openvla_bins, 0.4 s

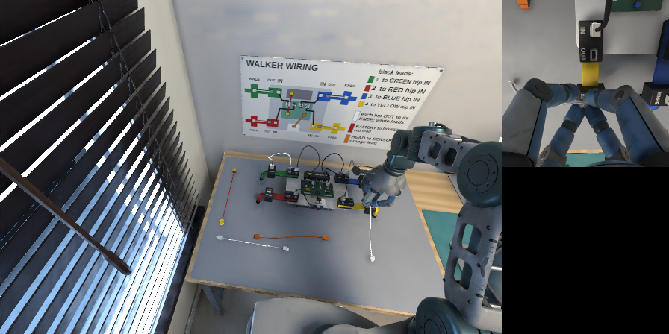R 415 112 807, 0 66 75, 81 -44 39, 16, tips 0 -23 159, 13 0 159, 0 12 157, -14 0 159. Base. Camera 806, 0 -66 -75

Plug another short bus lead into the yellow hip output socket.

130 134 127 128 84 77 2 128 128 128 128 128 128 128 128 128 128 128 128 128 128 128
